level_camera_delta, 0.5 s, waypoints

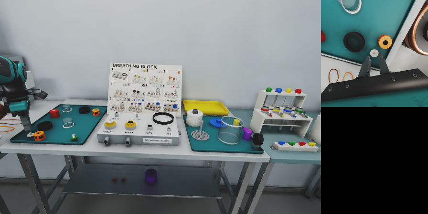R -541 381 590, 0 100 0, 53 0 -85, 22. Camera 436, 2 41 91, 100 -4 0

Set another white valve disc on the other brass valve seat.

R500530501
